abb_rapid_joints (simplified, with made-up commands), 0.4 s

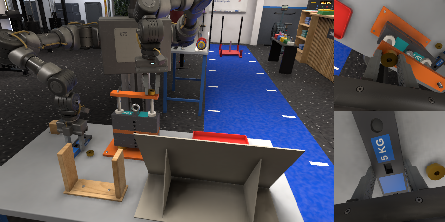R joints 96 41 -123 112 -61 -6 2, 461 -303 16, 0 0 -100, 40 92 0, 50. L joints 123 -4 -115 78 -70 38 -10, 546 9 278, 0 0 -100, -2 -100 0, 28. Torso joints 775. Base. Camera 1349 -108 591, -88 19 -44, 21 98 1
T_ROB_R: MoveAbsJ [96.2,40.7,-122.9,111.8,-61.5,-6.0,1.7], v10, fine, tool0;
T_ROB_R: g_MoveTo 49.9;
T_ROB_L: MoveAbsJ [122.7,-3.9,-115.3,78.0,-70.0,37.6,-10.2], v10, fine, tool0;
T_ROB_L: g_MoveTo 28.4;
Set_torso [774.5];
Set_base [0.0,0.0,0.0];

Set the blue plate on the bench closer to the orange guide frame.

T_ROB_R: MoveAbsJ [96.2,40.8,-122.9,112.0,-61.5,-6.0,1.7], v10, fine, tool0;
T_ROB_R: g_MoveTo 39.8;
T_ROB_L: MoveAbsJ [122.6,-3.7,-114.8,78.1,-70.4,37.3,47.5], v10, fine, tool0;
T_ROB_L: g_MoveTo 0.0;
Set_base [0.1,0.0,0.0];
